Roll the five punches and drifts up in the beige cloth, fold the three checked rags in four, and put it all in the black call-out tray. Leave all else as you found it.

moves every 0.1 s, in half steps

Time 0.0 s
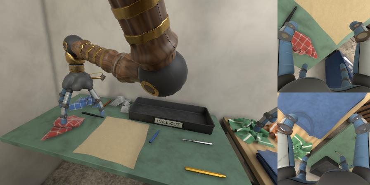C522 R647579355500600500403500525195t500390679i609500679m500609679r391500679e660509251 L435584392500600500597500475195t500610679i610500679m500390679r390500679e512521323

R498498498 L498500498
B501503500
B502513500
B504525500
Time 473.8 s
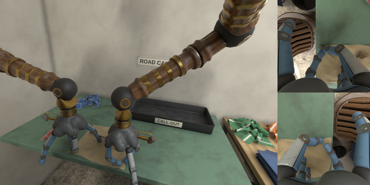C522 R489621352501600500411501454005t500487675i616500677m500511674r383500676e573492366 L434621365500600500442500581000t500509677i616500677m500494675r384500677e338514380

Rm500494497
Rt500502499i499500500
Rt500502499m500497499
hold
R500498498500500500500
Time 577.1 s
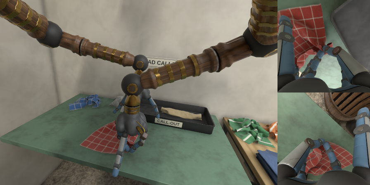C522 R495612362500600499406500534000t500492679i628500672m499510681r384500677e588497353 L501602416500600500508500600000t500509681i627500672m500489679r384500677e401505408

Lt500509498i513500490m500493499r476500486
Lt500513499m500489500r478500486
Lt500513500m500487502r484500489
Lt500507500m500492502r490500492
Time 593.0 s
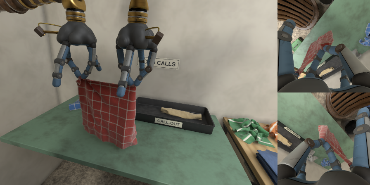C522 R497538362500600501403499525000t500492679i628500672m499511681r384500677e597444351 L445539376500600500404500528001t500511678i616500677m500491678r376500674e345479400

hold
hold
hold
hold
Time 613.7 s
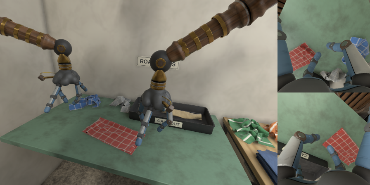C522 R519593376499600500411499545040t500470679i646500658m500530679r354500657e598457352 L407590421500600500403500525031t500525679i646500658m500475679r354500657e320479380

hold
R500500496
hold
hold
R502500496
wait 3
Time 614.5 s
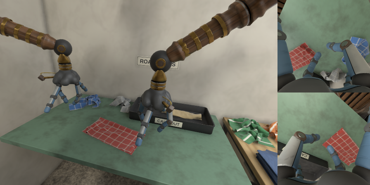C522 R519593376500600500411499545040t500470679i646500658m500530679r354500657e598458352 L407590421500600500403500525031t500525679i646500658m500475679r354500657e320479380

R494504500t500501500m500499500
R484510503
R473518511500498498500e472520528
R465522514e464524534
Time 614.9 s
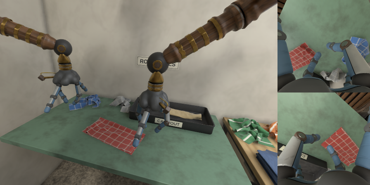C522 R516595377500600500410500545038t500471679i646500658m500529679r354500657e595460355 L407590421500600500403500525031t500525679i646500658m500475679r354500657e320479380

R461526516e464530532
R461526516e466532528
R463526516e466532526
R465528514500498500500e467534524
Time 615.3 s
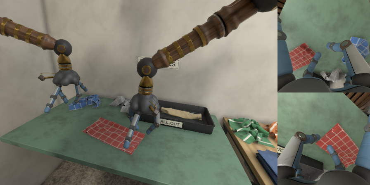C522 R507601381501600500410501544038t500471679i646500658m500529679r354500657e587467361 L407590421500600500403500525031t500525679i646500658m500475679r354500657e320479380

R467528514e467532522
R467532512e469530520
R471536510502498500500
R477542509
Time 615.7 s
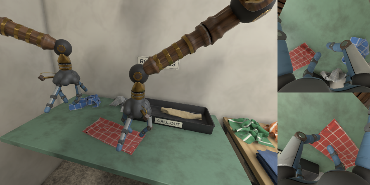C522 R500609385501600500410501543038t500471679i646500658m500529679r354500657e580474366 L407590421500600500403500525031t500525679i646500658m500475679r354500657e320479380

R484544507
R488544505
R492534502
R496522500e498532494
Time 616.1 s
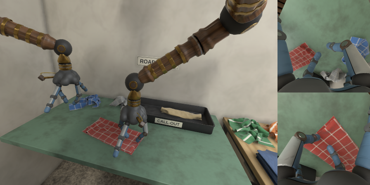C522 R497618386501600500410501543038t500471679i646500658m500529679r354500657e575483367 L407590421500600500403500525031t500525679i646500658m500475679r354500657e320479380

R498510498
hold
R502500498
hold
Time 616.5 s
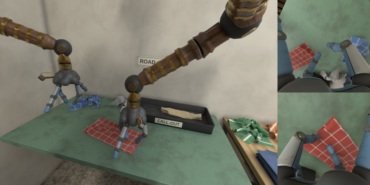C522 R497620387501600500410501543038t500471679i646500658m500529679r354500657e576485366 L407590421500600500403500525031t500525679i646500658m500475679r354500657e320479380

hold
hold
R502498498
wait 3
R500500498
R500502498
R502504498
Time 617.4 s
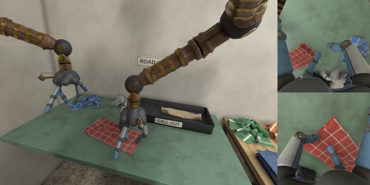C522 R497620387501600500410501543038t500471679i646500658m500529679r354500657e576485366 L407590421500600500403500525031t500525679i646500658m500475679r354500657e320479380

R502504498
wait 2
R502504498t500505500m500495500
hold
Rt500505500
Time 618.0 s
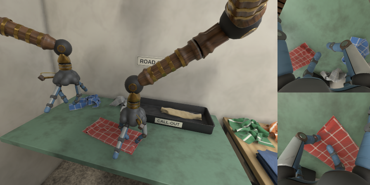C522 R497620387501600500410501543033t500474679i646500658m500527679r354500657e576485366 L407590421500600500403500525031t500525679i646500658m500475679r354500657e320479380

Rt500504500m500495500
Rt500504500m500496500
Rt500504500m500496500
Rt500504500m500496500
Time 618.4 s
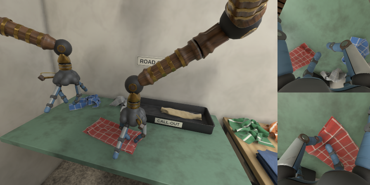C522 R497620387501600500410501543020t500481678i646500658m500521678r354500657e576486366 L407590421500600500403500525031t500525679i646500658m500475679r354500657e320479380

Rt500504501m500496501
Rt500503501m500496501
Rt500504501m500496501
Rt500504500m500495500
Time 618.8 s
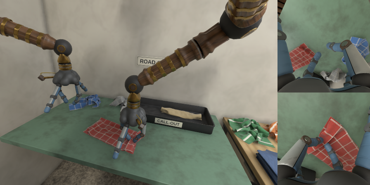C522 R497620387501600500410501543011t500485679i646500658m500517679r354500657e576485366 L407590421500600500403500525031t500525679i646500658m500475679r354500657e320479380

Rt500505500m500495500
Rt500505500m500494500
Rt500505500m500494500
Rt500505500m500499500
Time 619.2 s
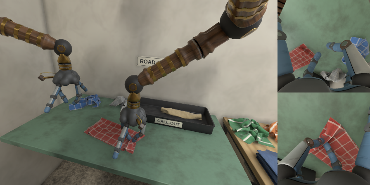C522 R497620387501600500410500543002t500490680i646500658m500512680r354500657e576485366 L407590421500600500403500525031t500525679i646500658m500475679r354500657e320479380

Rt500504498m500495497r501500501
R502506498t500508496i496500504m500489494r505500504
R502504498t500509494i492500506m500485492r508500506
Rr508500506
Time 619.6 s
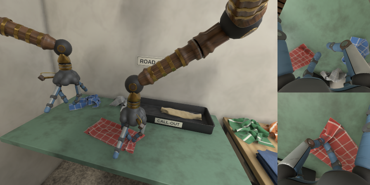C522 R497620387501600500410501543001t500491680i643500660m500511680r358500661e576485366 L407590421500600500403500525031t500525679i646500658m500475679r354500657e320479380

Ri492500506r508500506
Ri492500506r508500506
Ri492500505r508500505
Ri492500505r508500505
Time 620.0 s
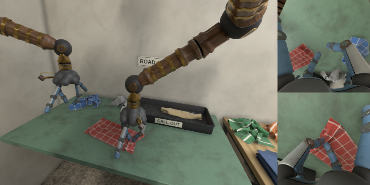C522 R497620387501600500410500543000t500491680i632500668m500511680r367500667e576485366 L407590421500600500403500525031t500525679i646500658m500475679r354500657e320479380

Rt500513493i492500505m500481489r508500505
Rt500515492i492500505m500479488r507500504
Ri491500505m500479487r507500504
Rt500515491i491500504r507500504
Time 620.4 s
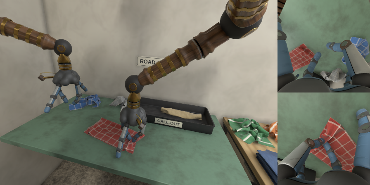C522 R497620387501600500410500543000t500491680i623500673m500511680r376500672e576485366 L407590421500600500403500525031t500525679i646500658m500475679r354500657e320479380

Ri493500503r506500503
Rm500478487r506500503
hold
R500496498r503500502
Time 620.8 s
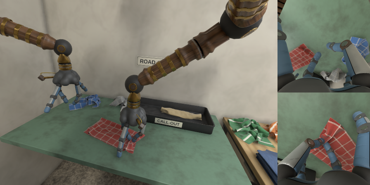C522 R497620387501600500410500543000t500491680i617500676m500511680r383500676e576485366 L407590421500600500403500525031t500525679i646500658m500475679r354500657e320479380

R500494498i499500501
R498488500
R494476500
R494468500 L500498496
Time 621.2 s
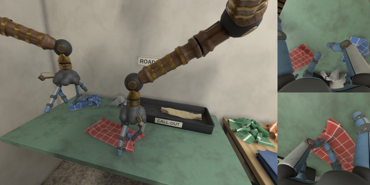C522 R496617387501600500410501543000t500491680i616500677m500511680r384500677e576484366 L407590421500600500403500525031t500525679i646500658m500475679r354500657e320479380

R494468502
R494468502500500502500
R494468500e500480504
R494472502e494480508
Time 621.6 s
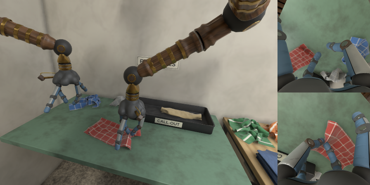C522 R494610388500600500410500543000t500491680i616500677m500511680r384500677e577479367 L407590421500600500403500525031t500525679i646500658m500475679r354500657e320479380

R496480502
R498488498
hold
hold
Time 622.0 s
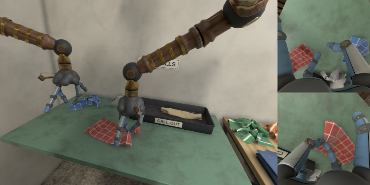C522 R494607388500600500410500543000t500491680i616500677m500511680r384500677e577477368 L407590421500600500403500525031t500525679i646500658m500475679r354500657e320479380

hold
hold
R494488500
R488476501
R482462505
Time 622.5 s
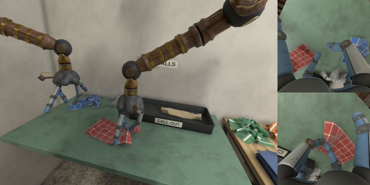C522 R492605389500600500410500543000t500491680i616500677m500511680r384500677e576476368 L407590421500600500403500525031t500525679i646500658m500475679r354500657e320479380

R475450509500498500500
R477442509e485462513
R481440509500496500500e487458511
R485440509e496462506
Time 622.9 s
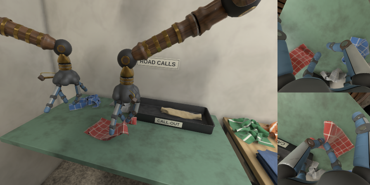C522 R487593391500600500409500541000t500491680i616500677m500511680r384500677e574468370 L407590421500600500403500525031t500525679i646500658m500475679r354500657e320479380

R489440509500498500500e496466504
R495440510500498500500e500462502
R497438510500496500500e500458500
R500438506e506460496
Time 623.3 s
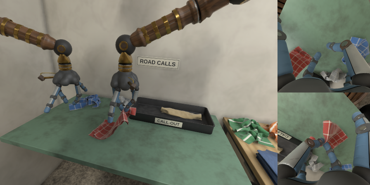C522 R485579394500600500408500539000t500491680i616500677m500511680r384500677e574459370 L407590421500600500403500525031t500525679i646500658m500475679r354500657e320479380

R504436508500496500500e510462493
R510438509500496500500e511464491
R514442507498496500500e513464489
R518440509500494500500e515464487
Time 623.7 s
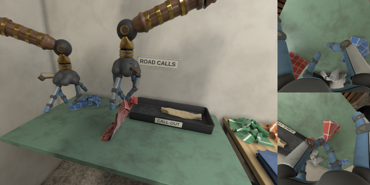C522 R487566396500600500407500536000t500491680i616500677m500511680r384500677e577450368 L407590421500600500403500525031t500525679i646500658m500475679r354500657e320479380

R519440511500494500500e517466485
R524442509500496500500e517466483
R526444509500496500500e517466481
R528446510500496500500e519468479
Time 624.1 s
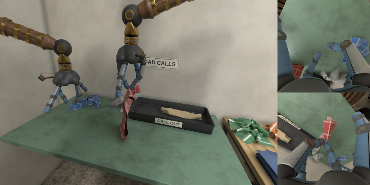C522 R492553398500600500405500533000t500491680i616500677m500511680r384500677e581441364 L407590421500600500403500525031t500525679i646500658m500475679r354500657e320479380

R530446510500496500500e519472479
R531446510500496500500e521474477
R532448508500496500500e519474477
R526460505e513480483
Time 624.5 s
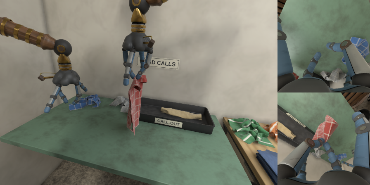C522 R497543401500600500405500530000t500491680i616500677m500511680r384500677e586434358 L407590421500600500403500525031t500525679i646500658m500475679r354500657e320479380

R518472503500498500500
R510486501
hold
hold
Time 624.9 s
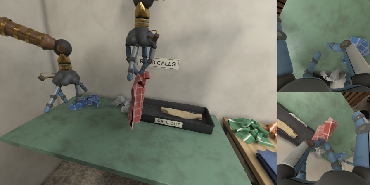C522 R500538402500600500404500529000t500491680i616500677m500511680r384500677e588432356 L407590421500600500403500525031t500525679i646500658m500475679r354500657e320479380

hold
hold
hold
hold
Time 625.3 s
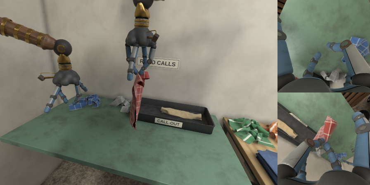C522 R500538402500600500404500529000t500491680i616500677m500511680r384500677e588432356 L407590421500600500403500525031t500525679i646500658m500475679r354500657e320479380

hold
hold
hold
hold
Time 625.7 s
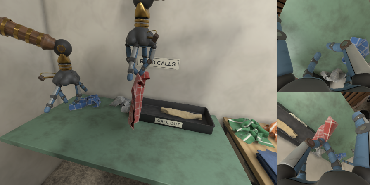C522 R500538402500600500404500529000t500491680i616500677m500511680r384500677e588432356 L407590421500600500403500525031t500525679i646500658m500475679r354500657e320479380

hold
hold
hold
hold
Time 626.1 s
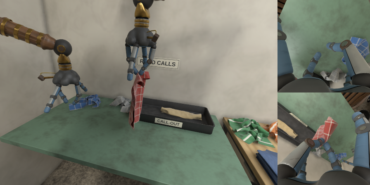C522 R500538402500600500404500529000t500491680i616500677m500511680r384500677e588432356 L407590421500600500403500525031t500525679i646500658m500475679r354500657e320479380

hold
hold
hold
R512496505
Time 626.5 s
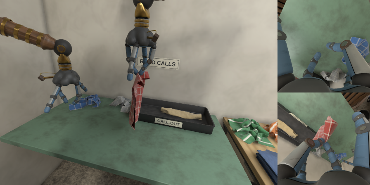C522 R500538402500600500404500529000t500491680i616500677m500511680r384500677e588432356 L407590421500600500403500525031t500525679i646500658m500475679r354500657e320479380

R523492513
R535490522500498500500
R544490529
R550490535500498500500e515506489
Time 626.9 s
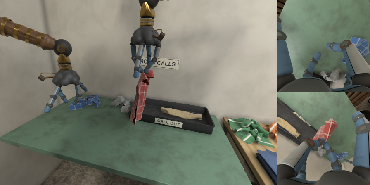C522 R507536407500600500404500528000t500491680i616500677m500511680r384500677e591433354 L407590421500600500403500525031t500525679i646500658m500475679r354500657e320479380

R548490537500498500500e511502491
R548492537500498500500e508508494
R548494537e508512496
R546494539502498498500e506510498
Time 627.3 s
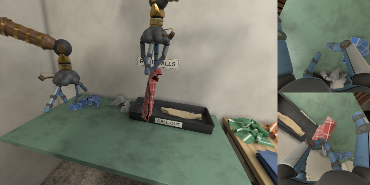C522 R518535416500600499404500526000t500491680i616500677m500511680r384500677e594433351 L407590421500600500403500525031t500525679i646500658m500475679r354500657e320479380

R546496541502498498500e502512502
R544498541e502512502
R544500541e500516506
R544502543e498518508
